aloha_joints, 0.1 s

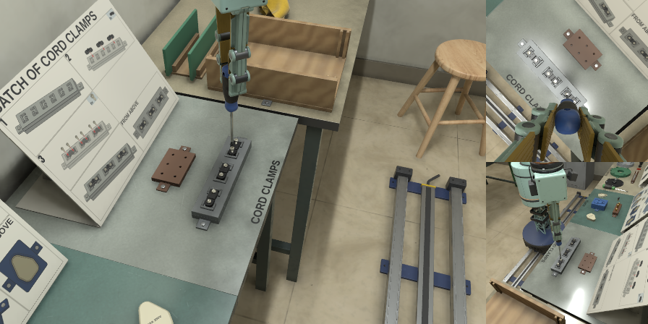R joints 48 44 84 0 52 -87, 623 -653 223, 0 0 -100, 64 -77 0, 32. Torso joints 145. Camera 394 28 726, 21 -67 -71, -96 -29 0
[0.832, 0.761, 1.465, -0.004, 0.914, -1.527, 0.18, 0.145]

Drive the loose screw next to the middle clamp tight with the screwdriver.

[0.832, 0.766, 1.458, -0.003, 0.915, -1.876, 0.00, 0.145]
